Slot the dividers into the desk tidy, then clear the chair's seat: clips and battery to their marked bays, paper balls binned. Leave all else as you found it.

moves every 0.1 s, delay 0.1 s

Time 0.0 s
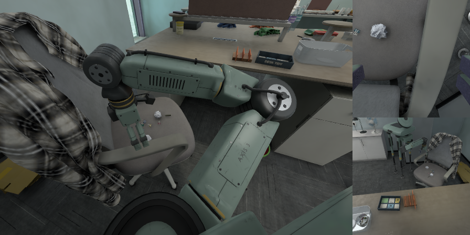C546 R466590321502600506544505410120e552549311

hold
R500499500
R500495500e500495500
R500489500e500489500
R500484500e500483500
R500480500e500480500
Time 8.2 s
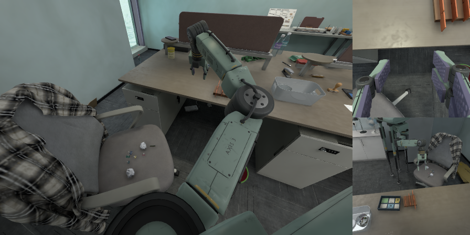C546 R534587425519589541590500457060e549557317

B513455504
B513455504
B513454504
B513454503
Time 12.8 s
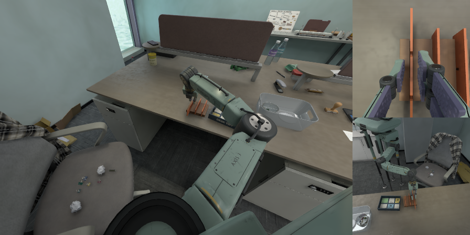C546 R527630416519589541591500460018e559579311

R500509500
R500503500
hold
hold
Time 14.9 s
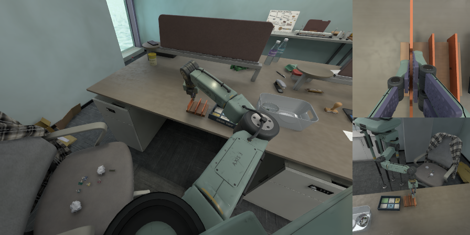C546 R529615415520589541590500456003e559573311

R515485494500513500500
R520495492500517500500
R521499491500518500500
R522501491500519500500
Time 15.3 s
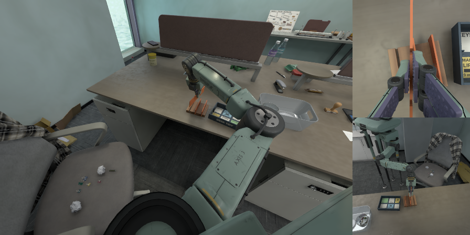C546 R536613412528589536579500438003e559570310

R523501491499519500500
R522500491499519500500
R521500491500519499500
R521500491500519499500e499496500
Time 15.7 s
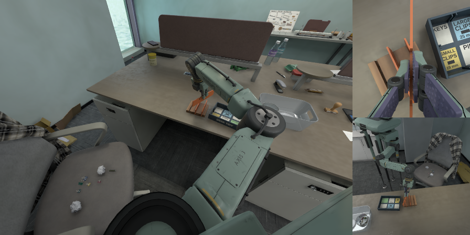C546 R546613408537589525556500417003e559569310

R521501491500518500500e499497501
R522500490500518500500e500499500
R522501490500518500500e499500502
R522500491500519500500e498498502
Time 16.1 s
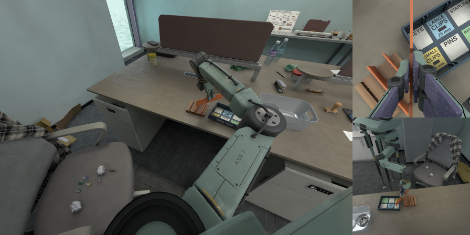C546 R556613404542589514532500405003e559568310

R521500491500519500500
R521500490500519500500
R521501491500518500500
R521500491499519499500
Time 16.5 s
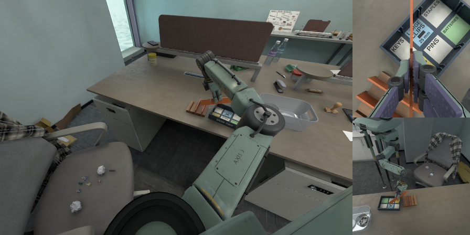C546 R563613400544590504508500400003e559569311

R521500491499519499500
R520500491500518500500
R521500490500518500500
R521500490500518500500
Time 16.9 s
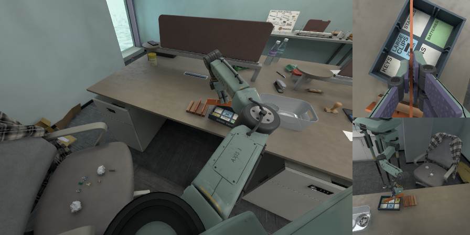C546 R572613396544589491480499402003e557569313

R520501491500518499500
R520501491500518499500
R518500492500516500500
R514500494500512500500
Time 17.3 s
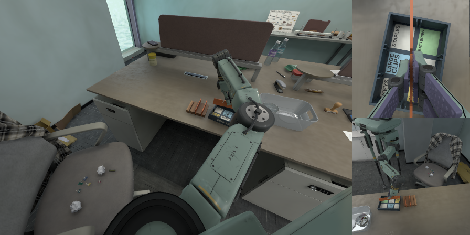C546 R581614392540589480456499410002e555570315

R509500496500508500500
R504500498500504499500
hold
hold
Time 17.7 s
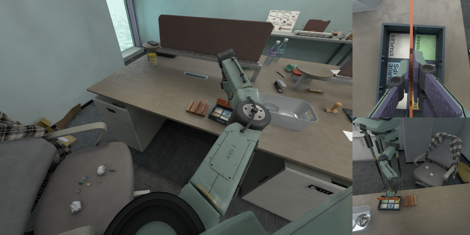C546 R583614391539589477449500414002e553570316

hold
R500503501500501500500e498497501
R499508501500502500500
R497514501500503501500
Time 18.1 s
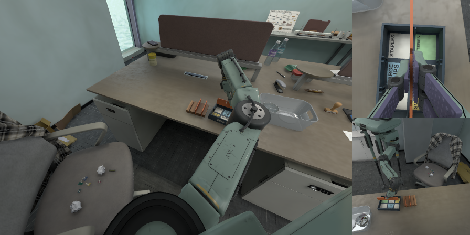C546 R583616391538589476447500415002e553569316

R496519502500503501500
R497519502500502500500
R499517501
R500514500500501500500
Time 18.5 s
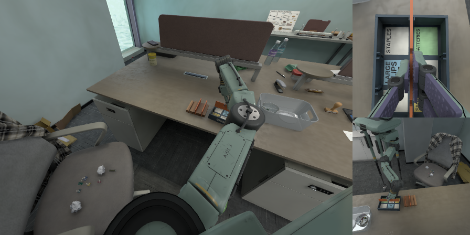C546 R582623392538589475445499416002e552574317

R500511500
R500508500
R500505500
R500503500
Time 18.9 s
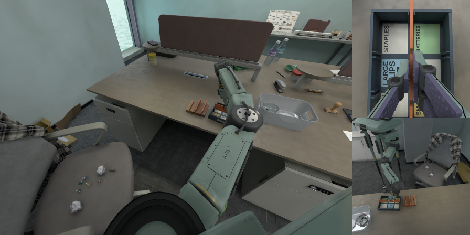C546 R582626392537589475445499417002e552576318

hold
hold
hold
R500505500
R500510500
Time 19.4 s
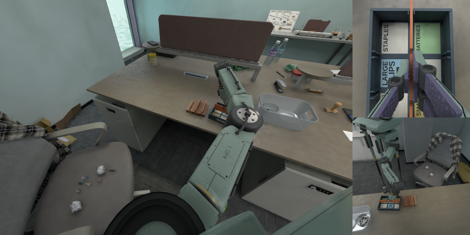C546 R582628392537589475445499417002e552576318

R500513500
R500513500
R500513500
R501512500
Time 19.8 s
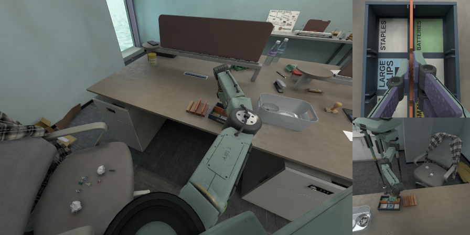C546 R582632392537589475445499417002e552579317

R500508500
hold
R500507500500500500500
hold
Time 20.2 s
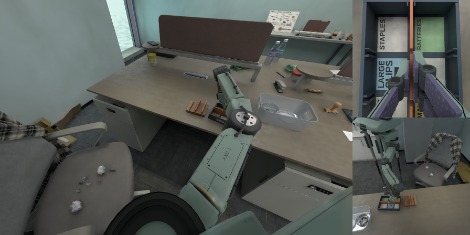C546 R582633392537589475445500417002e553579318

hold
R500504500
R500501500500500500510
R501500500
hold
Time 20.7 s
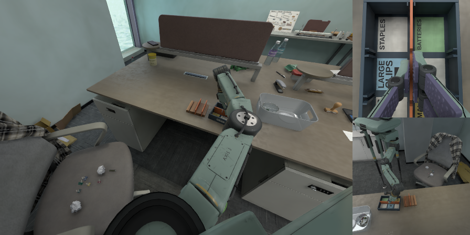C546 R582632392537589475445500417004e553579317

hold
hold
hold
R499492500
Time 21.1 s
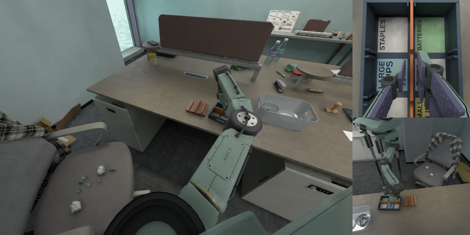C546 R582632392537589475445500417016e553579317

R499483501
R499472501500498500500
R497468501500495500500e501480500
R494474503500491500500
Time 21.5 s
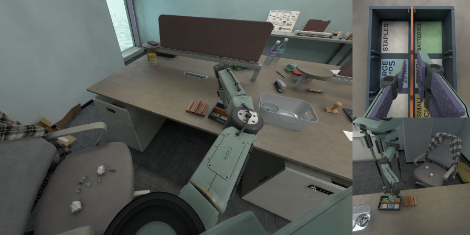C546 R581624392538589476446500416016e553574317

R491484504500486500500
R488494505499483500500
R488498506499481500500
R487499506500481501500
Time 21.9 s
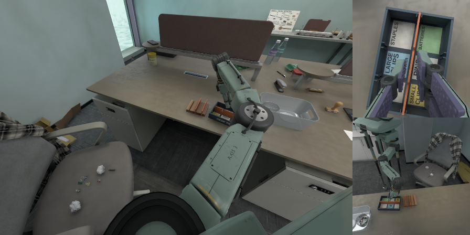C546 R577617394542589484465500406016e556570313

R487499506500481501512
R486499506500481500500
R487499506500481500500
R487499506500481500500
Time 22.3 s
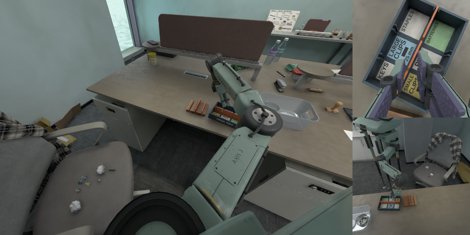C546 R571616397545589498496500400027e560570310

R487499506500481500500e508497491
R487499506500481501500e507496493
R487499506500481501500
R487500506500481500500
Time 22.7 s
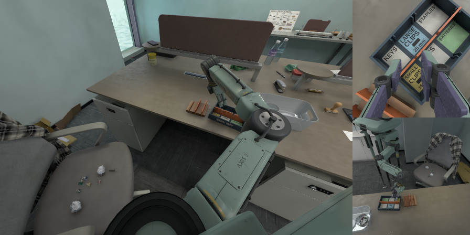C546 R566617399544589509521500402028e563570306

R486499506500481500500
R486498506500481500500
R486498506500481501500
R486499506500481501500
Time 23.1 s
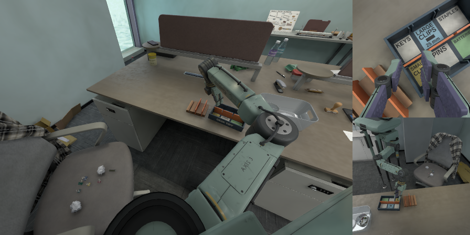C546 R560616402540589521547499412028e565571304

R487499506500481500500e505498493
R487499506501481500500
R486498506501481500500
R486499506500481501500
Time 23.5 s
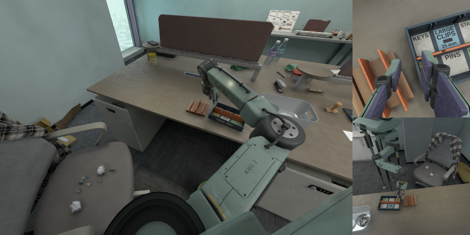C546 R555616404533589531569500428028e567571301

R487499506500481500500
R487499505500481500500
R487499505500482500500
R490499504500487500500
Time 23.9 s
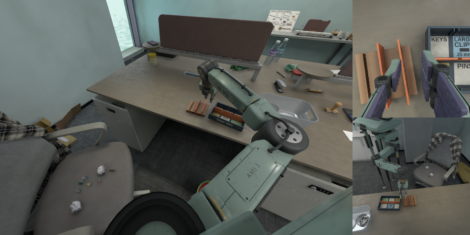C546 R549615407523589539587500450028e569572299

R494499503500492500500
R497499501
hold
R500500500
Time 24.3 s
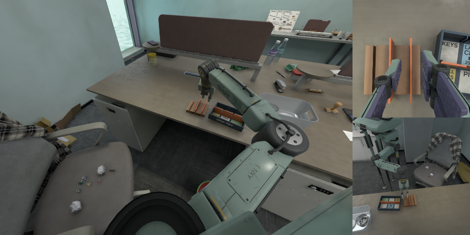C546 R547615407519589541591500459028e569573299

hold
R500502500500499500490
R500508500
R500515500e502505497
R500524500e502508497
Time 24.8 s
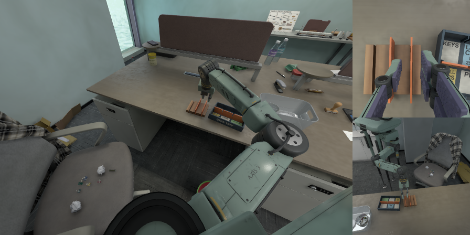C546 R547617408518589541592500460021e569574299

R500530499
R500529499
R500523500
R500516500
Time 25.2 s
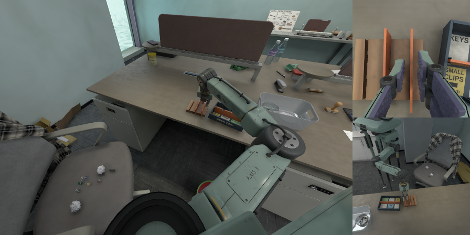C546 R547628407518589541592500460018e569579298

R500510500
R500505500
R500502500
hold
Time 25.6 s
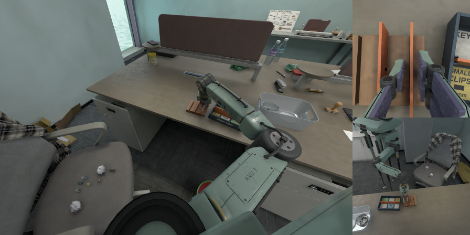C546 R547632407518589541592500460018e569581298

hold
R500500500500500501482
hold
hold
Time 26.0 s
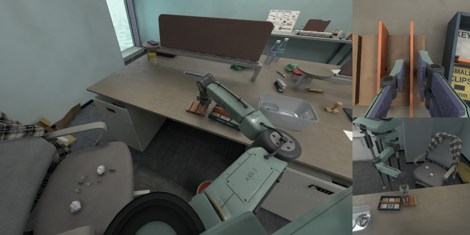C546 R547632407518589541592500460011e569581298

hold
hold
hold
hold
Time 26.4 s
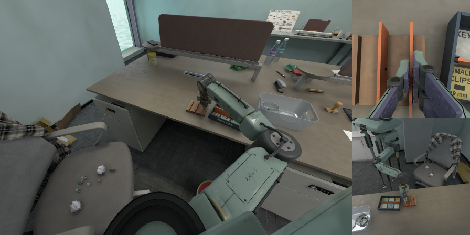C546 R547632407518589541592500460003e569581298

hold
hold
hold
R500496500
R500492500
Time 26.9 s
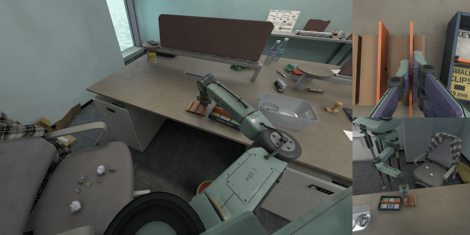C546 R547632407518589541592500460003e569581298

R500482500
R501473500
R503465498e500480500
R507463496500501500500e502479496
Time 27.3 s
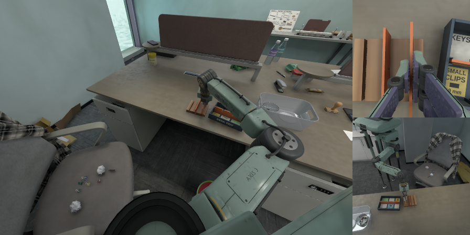C546 R547623407518589541592501460003e569576298

R518470491500503500500e506483489
R529484487500504500500
R540494482500504500500
R545500479500505500500
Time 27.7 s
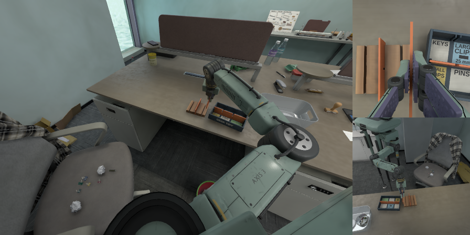C546 R556613403519589541590500456003e573572292

R546503478500506500500
R547504478500506500500
R545503479499505500500e510502477
R542503480499505500500e508498480
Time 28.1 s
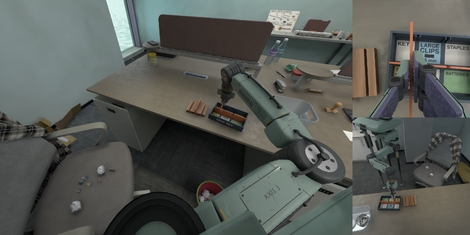C546 R577615393522589539586501449003e579574281

R531502486500504500500
R518502491
R509500496500501500500
hold
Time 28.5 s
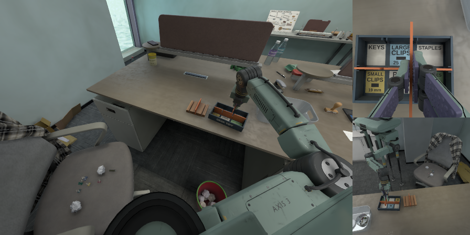C546 R587615388524589538584501446003e580574276

R500500500
hold
R500501500
R500504500
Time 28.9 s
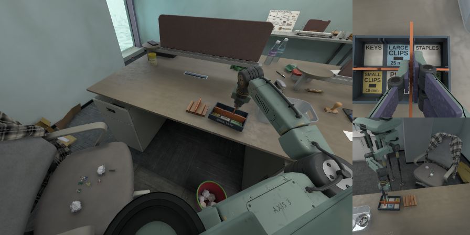C546 R587615388524589538584501445003e580574276

R500509500
R500514499
R500518499
R500517500
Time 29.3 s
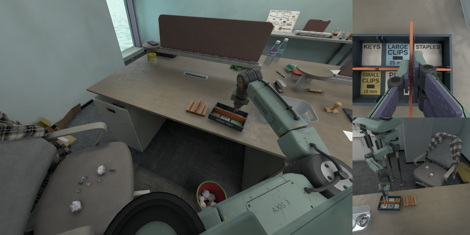C546 R587620388524589538584501445003e581577276

R499515500
R500510500
R500507500
hold
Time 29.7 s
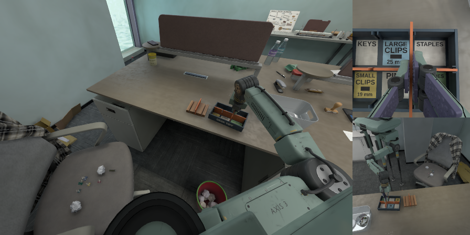C546 R587625388524589538584501445003e581580275

hold
hold
hold
R500500500500500500510
R500500500500500500505
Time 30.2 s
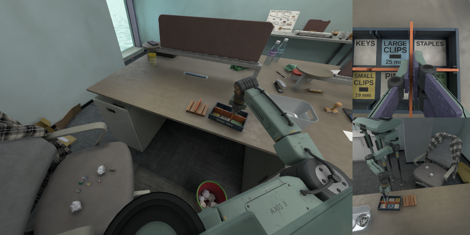C546 R587626388524589538584501445003e581580275

hold
hold
R501498501
R503485505
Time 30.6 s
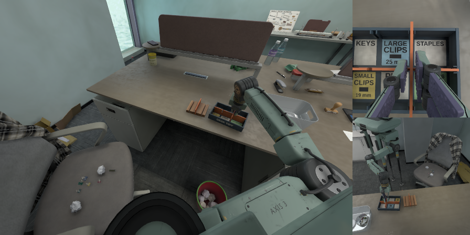C546 R587626388524589538584501445011e581580276

R505472510
R500477510e496485511
R495493508e497492508
R495506504
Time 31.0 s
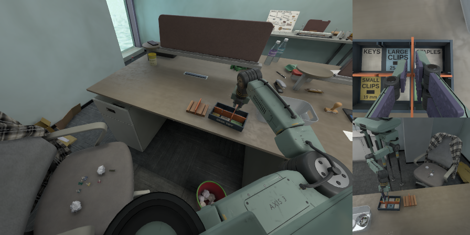C546 R587618392524590538584501445011e579575280

R498510502
R499512500
R499512500
R500514500
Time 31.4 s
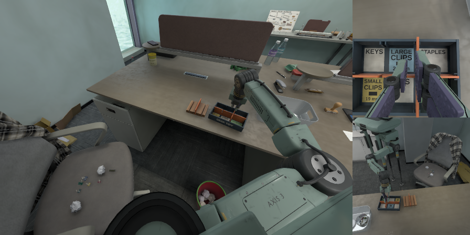C546 R586622392524589538584501445011e579578280

R501513500
R500513500
R500511500
R500508500
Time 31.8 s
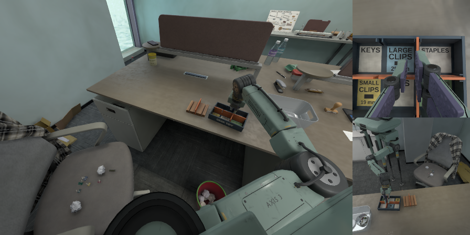C546 R587626392524589538584501445011e579580280

hold
hold
R500499500
R499490501
